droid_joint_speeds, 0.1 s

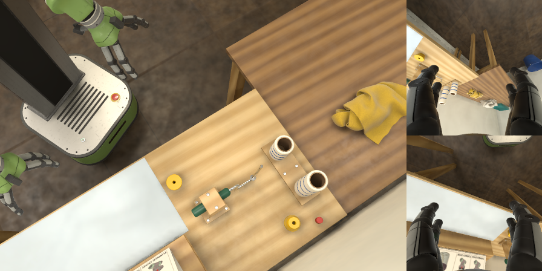R joints 23 -38 85 79 120 153 5, 419 -321 160, 21 0 -98, 0 100 0, 126, tips 18 -74 147, 18 74 147, -18 74 147, -18 -74 147. L joints -26 -31 86 82 81 165 51, 454 110 244, 41 19 -89, -42 91 0, 126, tips 18 74 147, 18 -74 147, -18 -74 147, -18 74 147. Torso joints 711. Base. Camera 876 -191 1135, -15 22 -96, 84 55 -1

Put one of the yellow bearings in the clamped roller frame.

[0.01, -0.02, 0.01, 0.02, 0.00, 0.00, -0.01, 0.00, 0.000, 0.000, 0.000, 0.000, 0.000, 0.000, 0.000, 0.000, 0.000, 0.000, 0.000, 0.000, -0.01, -0.03, 0.04, 0.00, -0.02, 0.01, 0.00, 0.00, 0.000, 0.000, 0.000, 0.000, 0.000, 0.000, 0.000, 0.000, 0.000, 0.000, 0.000, 0.000, 0.000, 0.207, 0.170, -0.30]
